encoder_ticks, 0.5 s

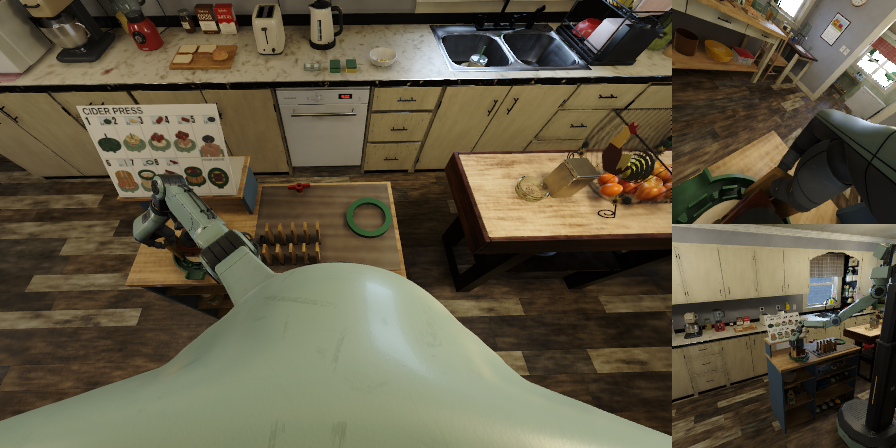R joints -47 45 42 39 -73 -74, 450 598 962, -3 6 -100, -41 91 6, 0, tips 19 42 149, 22 67 151, 8 54 76, -13 52 68. Torso joints 780. Base. Camera 97 2 1743, 50 1 -87, 3 -100 0
1510,2565,2525,2490,1212,1207,0,19,42,149,22,67,151,8,54,76,-13,52,68,780,0,0,2048

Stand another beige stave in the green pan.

1515,2551,2601,2483,1162,1251,8,19,35,149,21,75,151,8,54,78,-13,51,70,780,0,0,2048
